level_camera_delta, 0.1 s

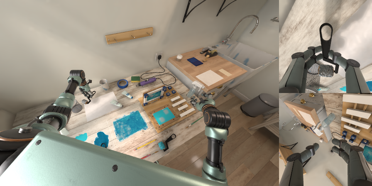R 387 492 350, 27 49 83, -74 66 -15, 34, tips 0 -26 146, 12 25 147, -12 25 147. L -442 666 484, -5 100 -5, 92 3 -38, 12, tips 0 15 145, 12 -15 146, -12 -12 146. Base. Head 14 52. Camera 726, 0 79 61, 100 0 0

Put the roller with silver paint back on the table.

R501500500500500500501t500500499i500500500m500501500 L499533501499500501488t500474486i500524488m500523488 B500500500
